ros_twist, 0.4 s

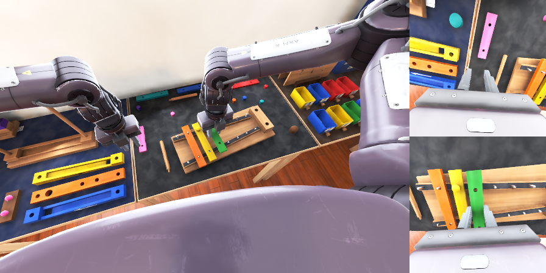R 427 -107 837, 0 0 -100, 24 -97 0, 27. L 415 189 862, 0 0 -100, 23 -97 0, 30. Base. Camera 121 -12 1364, 48 -9 -87, -19 -98 0

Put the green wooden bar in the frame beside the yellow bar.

right_twist: {linear: {x: -0.001, y: 0.000, z: -0.007}, angular: {x: 0.00, y: 0.00, z: 0.00}}
right_gripper: {position: 0.000}
left_twist: {linear: {x: 0.000, y: 0.000, z: 0.000}, angular: {x: 0.00, y: 0.00, z: 0.00}}
left_gripper: {position: 0.030}
cmd_vel: {linear: {x: 0.000, y: 0.000}, angular: {z: 0.000}}
